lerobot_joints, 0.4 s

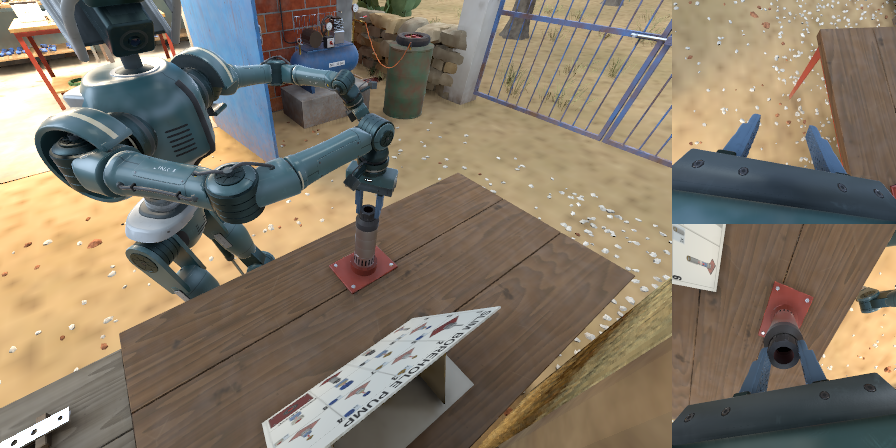R joints 88 9 -82 57 -96 96 150, 575 -55 226, 0 -1 -100, -98 21 0, 37. L joints 57 70 -56 100 -124 74 53, 533 441 196, 47 20 -86, 40 -91 1, 64. Torso joints 440. Base. Camera 602 -638 725, -13 71 -69, 98 18 -1
{"right_j1.pos": 87.9, "right_j2.pos": 9.4, "right_j3.pos": -81.6, "right_j4.pos": 57.4, "right_j5.pos": -96.3, "right_j6.pos": 96.1, "right_j7.pos": 149.5, "right_grip.pos": 33, "left_j1.pos": 57.1, "left_j2.pos": 69.9, "left_j3.pos": -56.4, "left_j4.pos": 99.7, "left_j5.pos": -123.7, "left_j6.pos": 74.4, "left_j7.pos": 52.6, "left_grip.pos": 58, "t1.pos": 439.5, "forward.pos": 0.0, "left.pos": 0.0, "turn_left.pos": 0.0}

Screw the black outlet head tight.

{"right_j1.pos": 87.7, "right_j2.pos": 9.6, "right_j3.pos": -81.5, "right_j4.pos": 57.7, "right_j5.pos": -96.4, "right_j6.pos": 96.0, "right_j7.pos": 153.3, "right_grip.pos": 26, "left_j1.pos": 57.1, "left_j2.pos": 69.9, "left_j3.pos": -56.4, "left_j4.pos": 99.8, "left_j5.pos": -123.7, "left_j6.pos": 74.4, "left_j7.pos": 52.7, "left_grip.pos": 58, "t1.pos": 439.5, "forward.pos": 0.0, "left.pos": 0.1, "turn_left.pos": 0.0}
